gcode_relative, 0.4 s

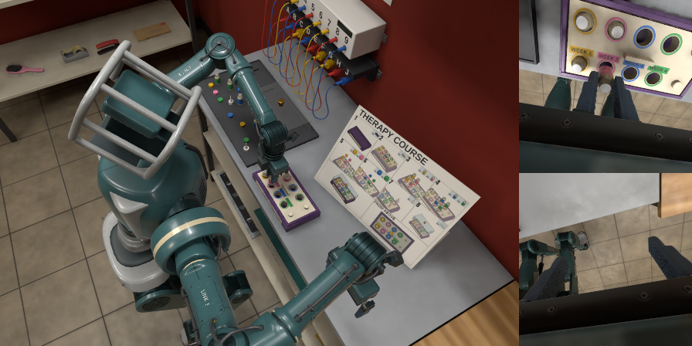R 321 -452 1048, 0 0 -100, 0 -100 0, 110. L 369 -12 889, 0 0 -100, 2 -100 0, 21. Base. Camera 20 -622 1937, 25 50 -83, 89 -45 0

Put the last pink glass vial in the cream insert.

T2 G91 G1 X-0.2 Y-0.1 Z-20.5 A0.0 B0.0 C0.0 S15.3
